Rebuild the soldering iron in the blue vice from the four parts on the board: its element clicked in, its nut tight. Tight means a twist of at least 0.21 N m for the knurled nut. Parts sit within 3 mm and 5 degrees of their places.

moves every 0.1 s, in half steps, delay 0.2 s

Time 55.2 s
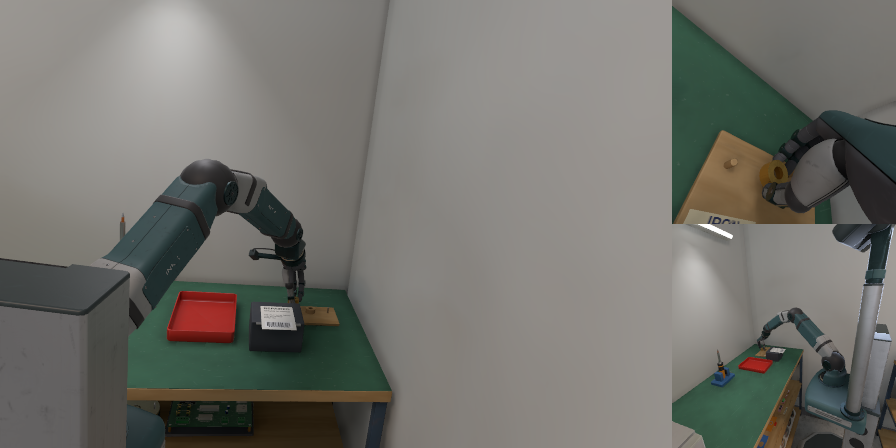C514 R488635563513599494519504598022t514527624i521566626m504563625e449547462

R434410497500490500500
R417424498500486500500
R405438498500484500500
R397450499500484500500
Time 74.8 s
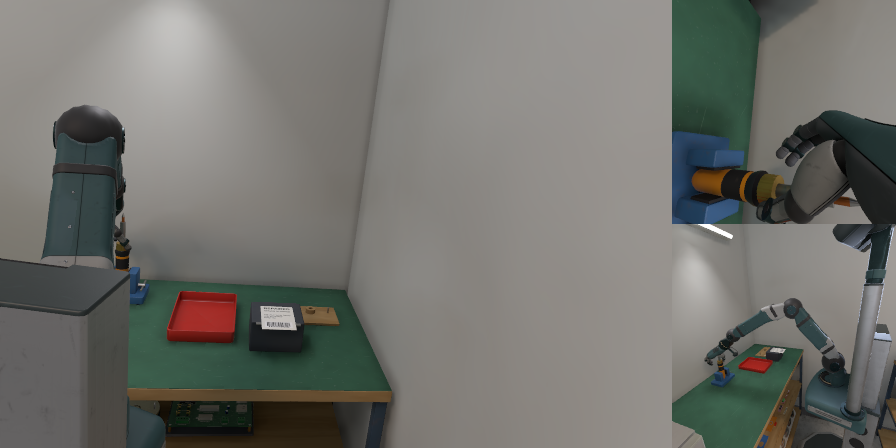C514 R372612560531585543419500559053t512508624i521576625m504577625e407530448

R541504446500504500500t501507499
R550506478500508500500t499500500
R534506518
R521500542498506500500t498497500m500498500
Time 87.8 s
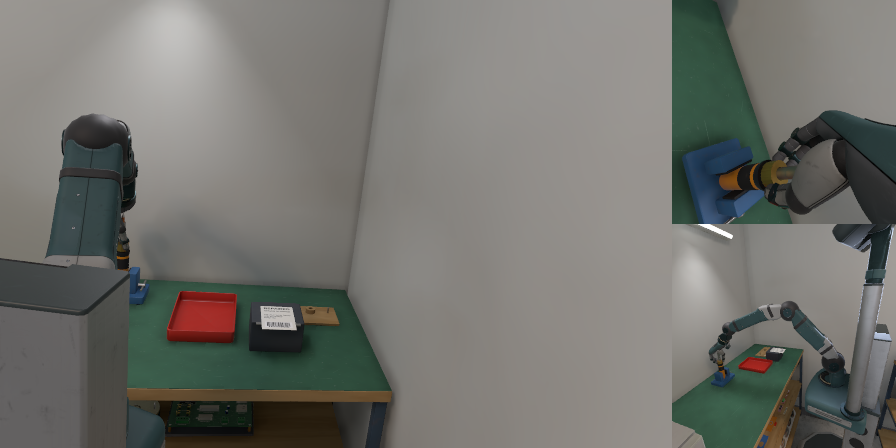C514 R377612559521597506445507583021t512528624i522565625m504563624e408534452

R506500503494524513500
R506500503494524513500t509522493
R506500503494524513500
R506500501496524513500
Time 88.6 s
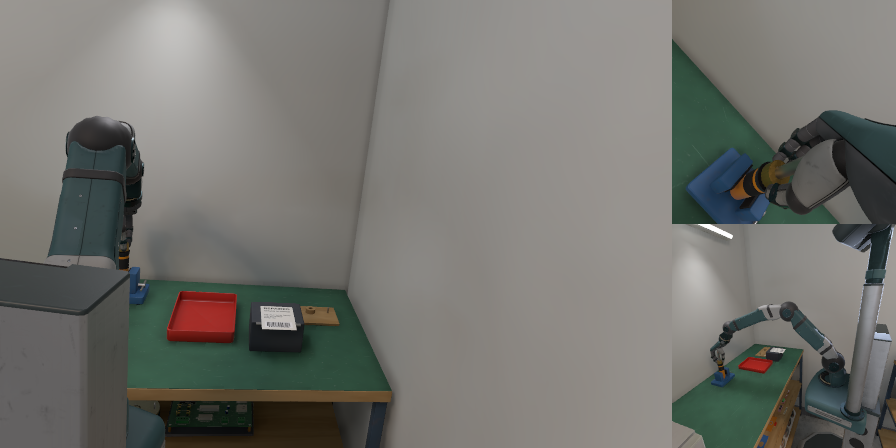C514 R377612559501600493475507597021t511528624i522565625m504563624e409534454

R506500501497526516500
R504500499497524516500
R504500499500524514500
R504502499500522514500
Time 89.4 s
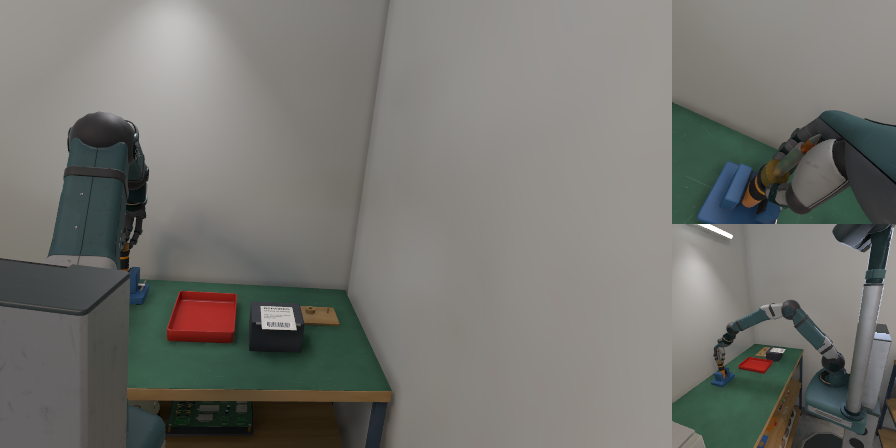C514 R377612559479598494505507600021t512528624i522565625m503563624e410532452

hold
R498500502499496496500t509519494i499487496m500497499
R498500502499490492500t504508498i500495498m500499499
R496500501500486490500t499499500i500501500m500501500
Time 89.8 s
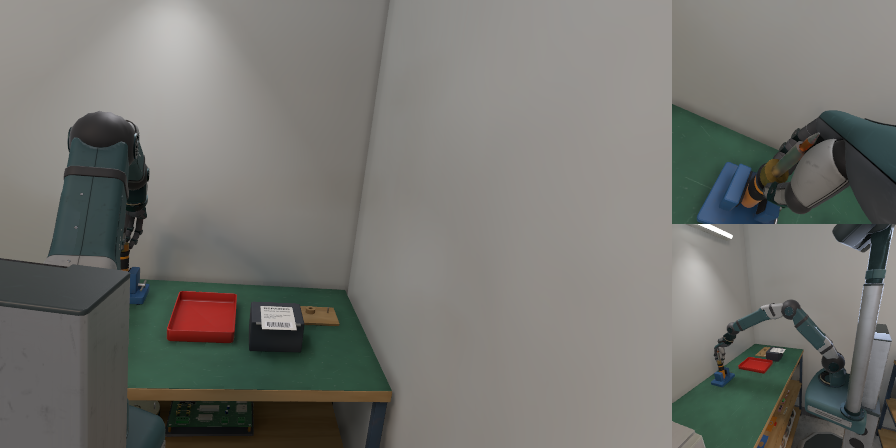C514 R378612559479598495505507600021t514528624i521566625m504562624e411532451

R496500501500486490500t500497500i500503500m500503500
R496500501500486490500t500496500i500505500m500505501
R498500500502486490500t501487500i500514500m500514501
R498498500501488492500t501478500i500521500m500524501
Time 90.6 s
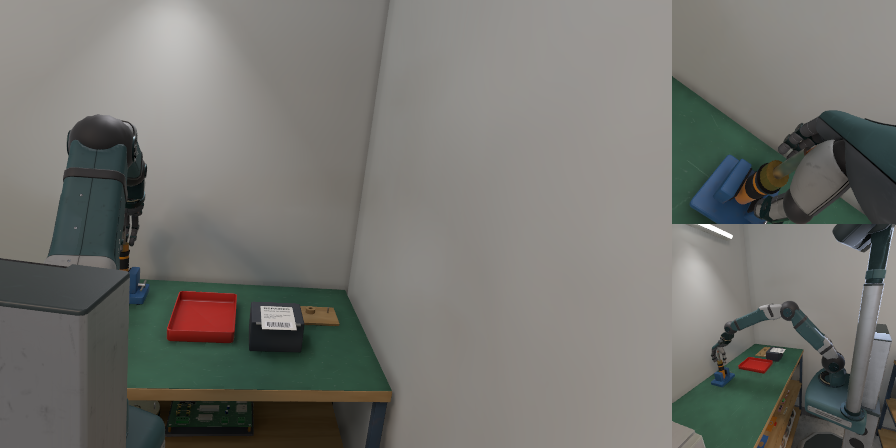C514 R377611560492599492488507599064t514507624i521587626m503585625e410534453

R500416500
R500406500
R503400492
R509408471
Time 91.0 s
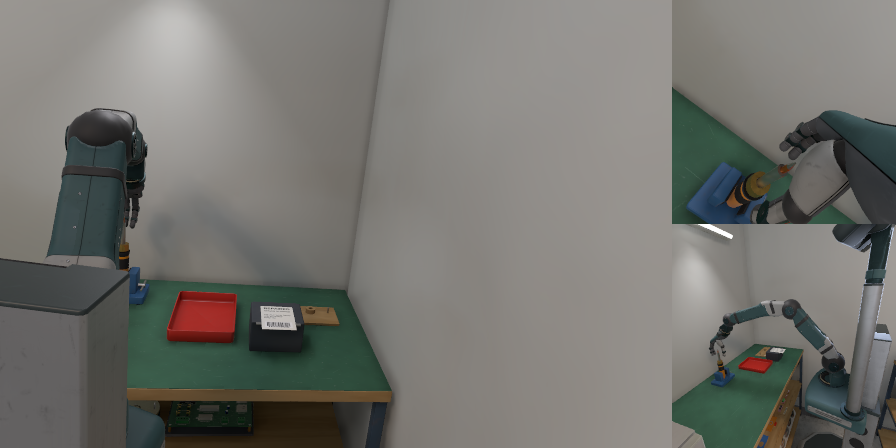C514 R377598560492599493487506599070t515504624i521590626m504589625e410532450

R515424446
R520442428
R521460422498502500500
R520474430
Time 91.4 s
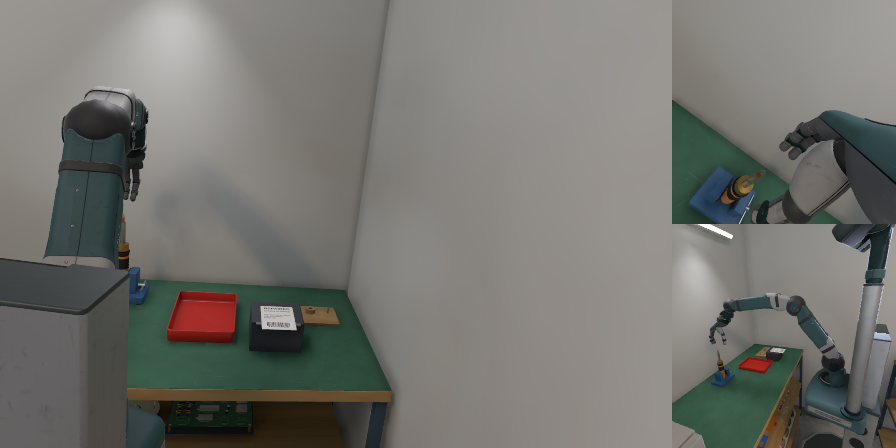C514 R379579554492599493488506599070t515504624i521590626m504589625e412526443

R515480444
R509488469
hold
R500502500
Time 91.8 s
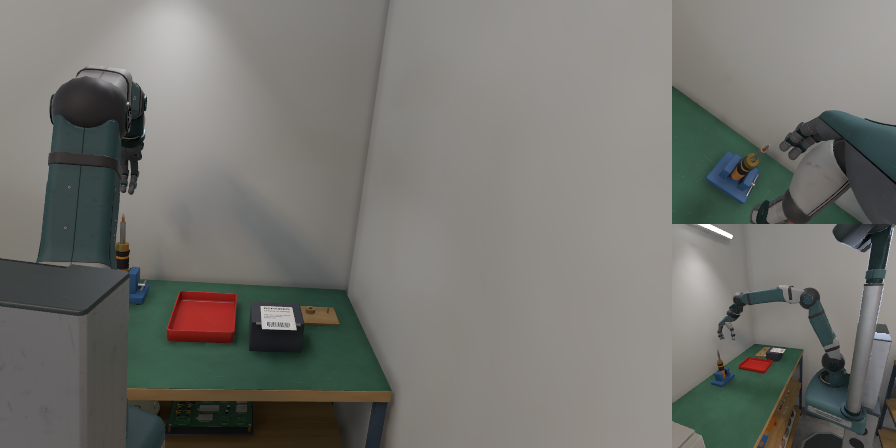C514 R383572539492599493488506599070t515504624i521590626m504589625e416519429

hold
hold
hold
hold
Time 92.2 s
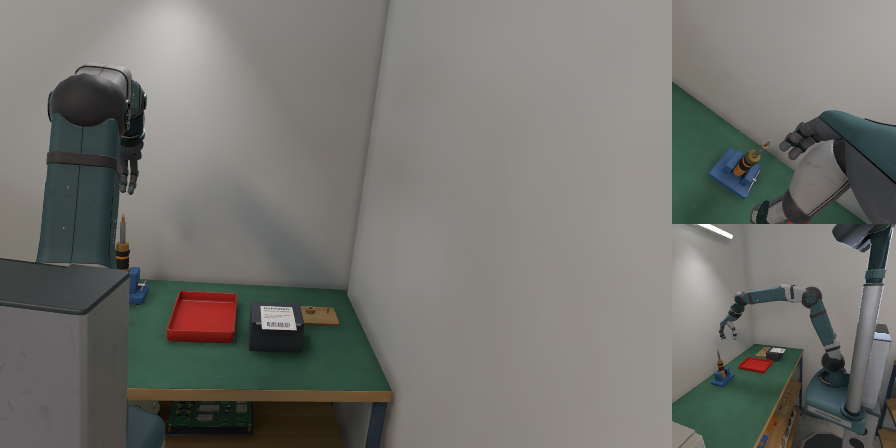C514 R384572538492599492488507599070t515504624i521590626m504589625e416518428

hold
hold
hold
hold
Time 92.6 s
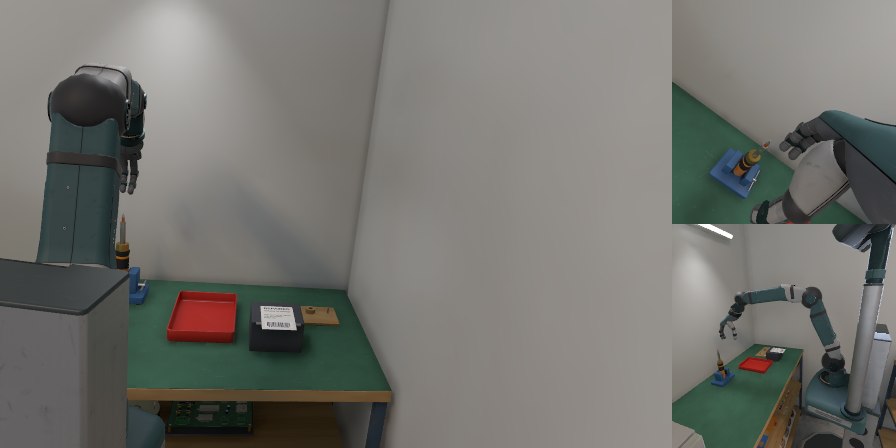C514 R383572538492599492488507599070t515504624i521590626m504589625e416518428

hold
hold
hold
hold
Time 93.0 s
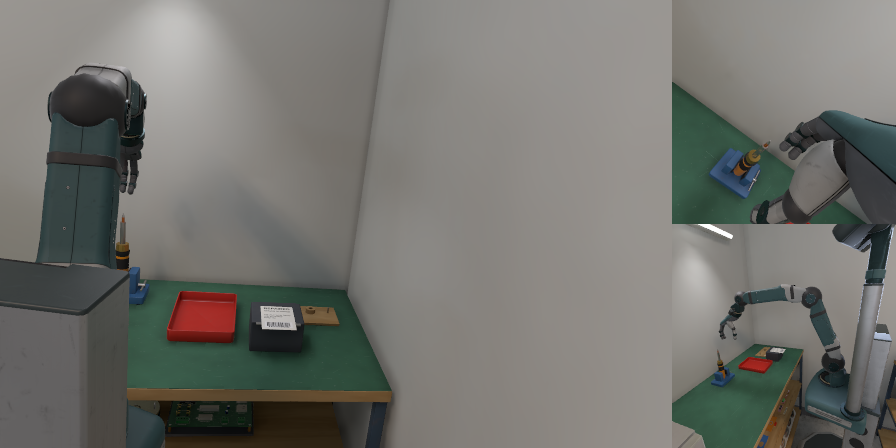C514 R383572538492599492488507599070t515504624i521590626m504589625e416518428

done
